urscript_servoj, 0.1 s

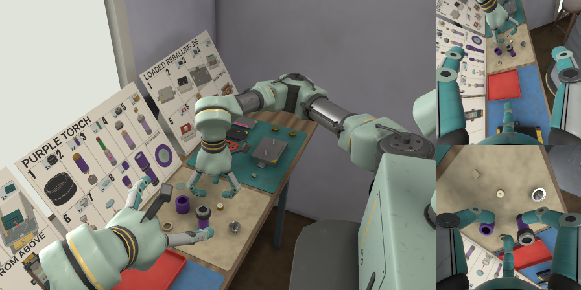R joints 81 53 -74 116 -135 124 97, 441 -266 93, 0 0 -100, -20 98 0, 47, tips 0 -32 133, 27 16 132, -27 16 132. L joints 73 32 -40 110 -104 97 -133, 450 22 282, -3 -80 -60, -100 0 5, 142, tips 0 82 147, 71 -41 147, -71 -41 147. Torso joints 313. Camera 233 420 794, 22 -76 -61, -96 -27 -1
servoj([1.4143, 0.9323, -1.2984, 2.0236, -2.3501, 2.1610, 1.6920]) # right
rq_move(171) # right
set_thumb([0.000, -0.032, 0.133]) # right
set_index([0.027, 0.016, 0.132]) # right
set_middle([-0.027, 0.016, 0.132]) # right
servoj([1.2654, 0.5665, -0.7068, 1.9152, -1.8195, 1.6981, -2.3153]) # left
rq_move(0) # left
set_thumb([0.000, 0.082, 0.147]) # left
set_index([0.071, -0.041, 0.147]) # left
set_middle([-0.071, -0.041, 0.147]) # left
set_torso([0.313])

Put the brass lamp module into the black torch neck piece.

servoj([1.3437, 1.0138, -1.3306, 2.0254, -2.3456, 2.0417, 1.5121]) # right
rq_move(170) # right
set_thumb([0.000, -0.031, 0.132]) # right
set_middle([-0.028, 0.016, 0.132]) # right
servoj([1.2648, 0.5665, -0.7075, 1.9135, -1.8194, 1.6982, -2.3172]) # left
